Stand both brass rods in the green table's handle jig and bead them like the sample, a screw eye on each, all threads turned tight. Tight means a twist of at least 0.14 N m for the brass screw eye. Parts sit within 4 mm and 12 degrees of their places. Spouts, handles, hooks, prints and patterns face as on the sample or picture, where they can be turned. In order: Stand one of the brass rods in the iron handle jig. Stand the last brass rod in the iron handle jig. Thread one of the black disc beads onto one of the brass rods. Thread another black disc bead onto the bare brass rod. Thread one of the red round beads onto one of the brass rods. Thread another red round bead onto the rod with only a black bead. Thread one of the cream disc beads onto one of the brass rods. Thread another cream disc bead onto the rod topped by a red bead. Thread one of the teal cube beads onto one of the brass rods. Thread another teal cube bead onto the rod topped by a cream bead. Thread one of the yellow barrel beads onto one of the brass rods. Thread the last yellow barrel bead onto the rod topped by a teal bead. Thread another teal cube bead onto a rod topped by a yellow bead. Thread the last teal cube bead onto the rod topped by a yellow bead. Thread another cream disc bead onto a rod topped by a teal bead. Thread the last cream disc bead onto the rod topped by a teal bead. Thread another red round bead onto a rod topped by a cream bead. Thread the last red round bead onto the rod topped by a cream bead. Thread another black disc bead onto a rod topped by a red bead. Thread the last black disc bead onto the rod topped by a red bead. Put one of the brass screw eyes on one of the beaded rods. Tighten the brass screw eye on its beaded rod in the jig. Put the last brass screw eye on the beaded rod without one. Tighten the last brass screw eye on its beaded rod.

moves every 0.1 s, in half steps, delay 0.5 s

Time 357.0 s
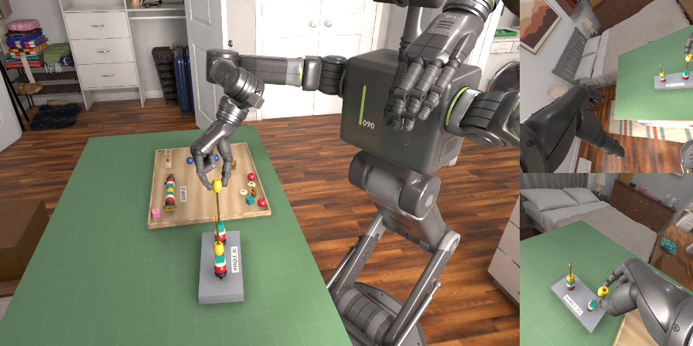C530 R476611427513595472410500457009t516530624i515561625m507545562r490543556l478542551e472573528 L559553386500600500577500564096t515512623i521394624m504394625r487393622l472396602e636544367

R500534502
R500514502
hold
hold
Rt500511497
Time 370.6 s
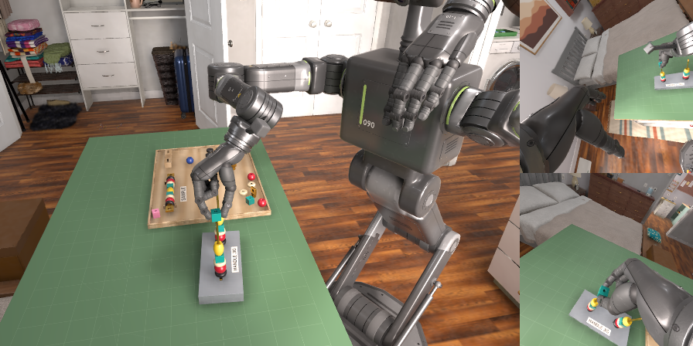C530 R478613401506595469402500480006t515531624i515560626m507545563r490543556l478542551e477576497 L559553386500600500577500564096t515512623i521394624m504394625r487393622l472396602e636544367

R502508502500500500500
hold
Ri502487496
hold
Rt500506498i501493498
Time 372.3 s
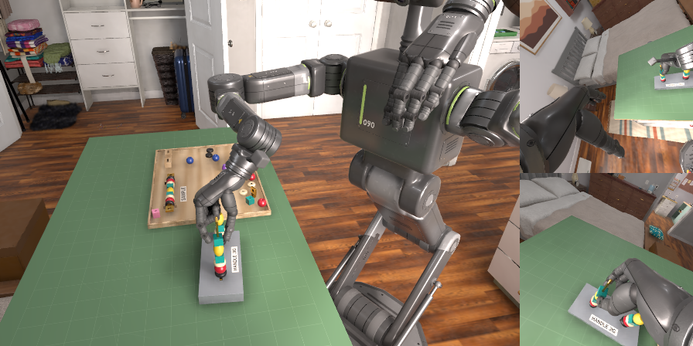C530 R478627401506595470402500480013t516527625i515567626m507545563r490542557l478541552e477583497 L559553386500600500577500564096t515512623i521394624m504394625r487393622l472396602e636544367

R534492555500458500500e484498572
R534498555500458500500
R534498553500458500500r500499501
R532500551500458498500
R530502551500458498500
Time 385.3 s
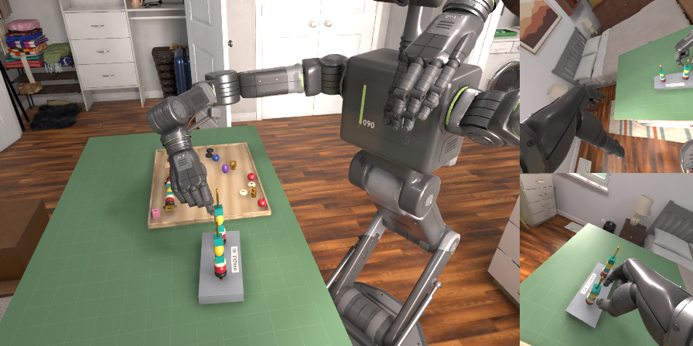C530 R470625426530595506519500402014t515527625i515567625m507544566r490542560l478540555e473587519 L559553386500600500577500564096t515512623i521394624m504394625r487393622l472396602e636544367

R577530548m500500502r500499501e512504568
R565524534m500500502r500499501e510502550
R539514517l501500501
hold
Rm500500501l501499501
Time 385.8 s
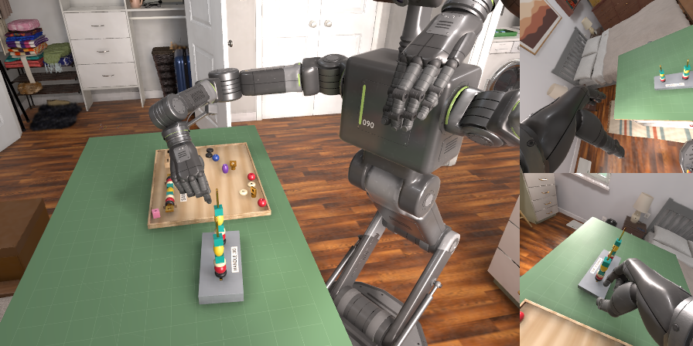C530 R469631445530595506519500402014t515526625i515567626m506544572r490541565l478540557e473590535 L558553386500600500577500564096t515512623i521394624m504394625r487393622l472396602e636544367

hold
hold
hold
hold
R500498500
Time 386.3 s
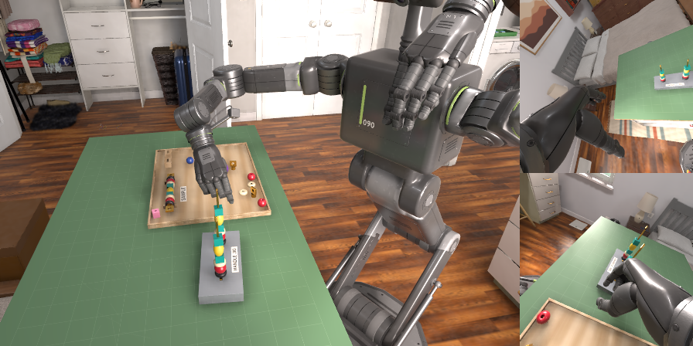C530 R480635451530595506519500402014t515526625i515567626m506543574r490540566l479540559e475590546 L559553386500600500577500564096t515512623i521394624m504394625r487393622l472396602e636544367

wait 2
Rt500499500i500502500
Rt499491502i499511502
Rt499477502i499525502
Rt500468499i500529499
Rt501472497i501525496
hold
Rt500493498
hold
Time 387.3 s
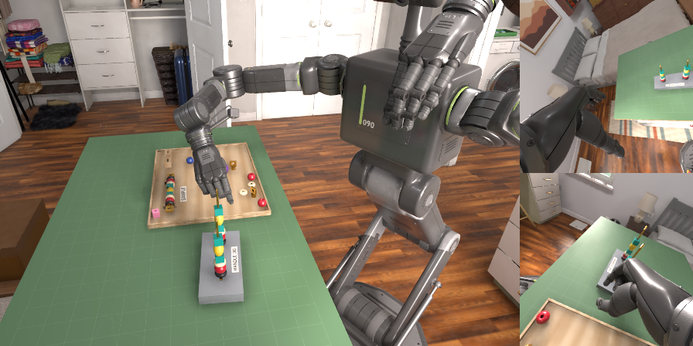C530 R480635450530595506519500402018t515524625i515571626m506543574r490540566l479539560e475590546 L559553386500600500577500564096t515512623i521394624m504394625r487393622l472396602e636544367

hold
R505508526t500505501i500495501
R510518554t500510501i500489501
R515528583t500514501i500488501
R517532597t500512498i500488495
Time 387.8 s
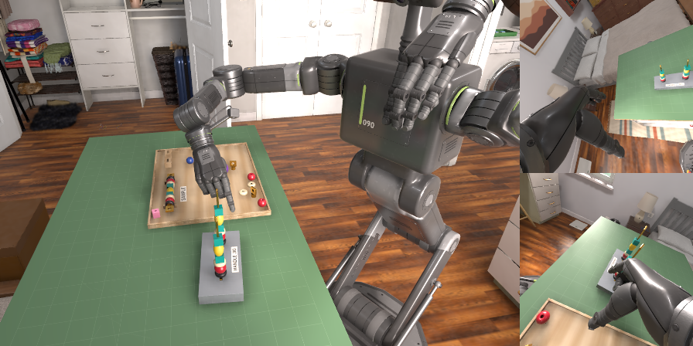C530 R480635450530595506519500402071t515489623i515605624m506544574r490540566l479539560e475590546 L559553386500600500577500564096t515512623i521394624m504394625r487393622l472396602e636544367

R519534603t500511492i500487487
R519536605t500512483i500487483
R519538601t501509485i501490488
R517540593t500509490i500497495
R514544574t500504497i501497499
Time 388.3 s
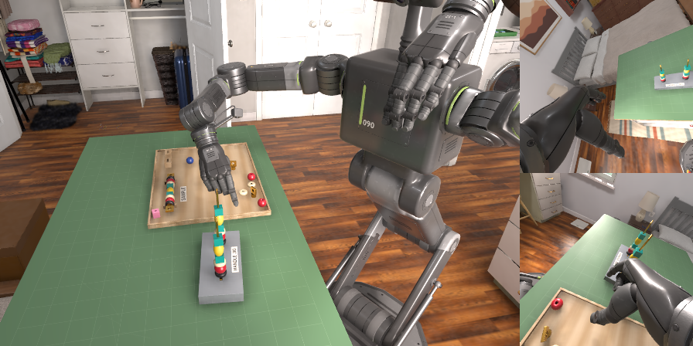C530 R482639461530595506519500402052t515501624i515593625m506543574r490540566l479539560e478591554 L559553386500600500577500564096t515512623i521394624m504394625r487393622l472396602e636544367

R508544550t500504499i500497500
R505530526i500497499l500500499
R500512508t501510498i502491497m500500497r500501498l500500498
Rt500501500i500499500m499500500r500501500l500501500
R498500498t501505499i501494499m500500499r500500499l500500499
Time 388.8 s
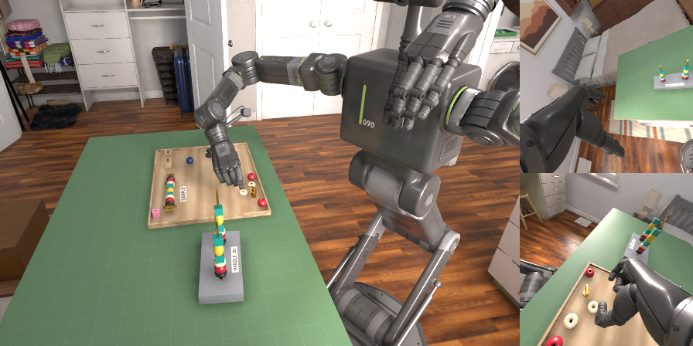C530 R487648485530595506519500402027t516518607i516576608m506543574r490540566l479539560e489587575 L559553386500600500577500564096t515512623i521394624m504394625r487393622l472396602e636544367

Rt500497501i499504502m500500501r500500501l500500501
R500504498m500500501
R500514498
R498524496t500498500
R498530498
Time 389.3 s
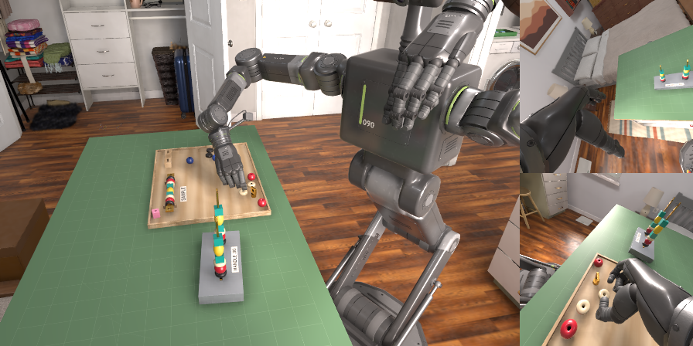C530 R488653490530595506519500402018t516524606i517569606m506543573r490541565l479539559e492586579 L559553386500600500577500564096t515512623i521394624m504394625r487393622l472396602e636544367

R500528498
R500522500
R500512498
hold
R500502500
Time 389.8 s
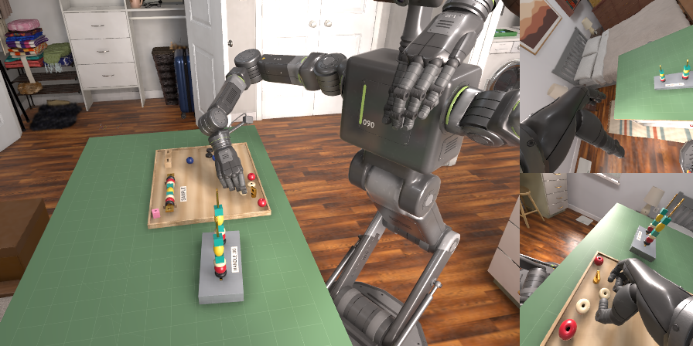C530 R488657490530595506519500402021t517521606i517572608m506543574r490540566l479539560e492587578 L559553386500600500577500564096t515512623i521394624m504394625r487393622l472396602e636544367

hold
hold
Rt500503500i500497500
Rt501505500i501495500
Ri501495500
